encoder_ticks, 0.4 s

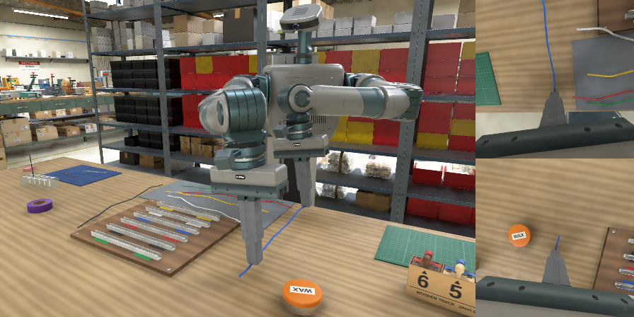R joints 84 20 -58 31 -115 94 -135, 842 -329 34, 7 7 -99, -61 -78 -10, 0. L joints 87 -9 -85 72 -101 100 44, 603 -155 33, 9 12 -99, -58 -80 -15, 0. Torso joints 615. Camera 1369 -420 350, -96 11 -25, 12 99 -1
2999,2273,1384,2396,737,3119,516,0,3043,1947,1076,2868,905,3182,2547,0,615

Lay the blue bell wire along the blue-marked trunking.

2957,2341,1462,2503,782,3097,506,0,3091,1916,1012,2870,920,3195,2580,0,615
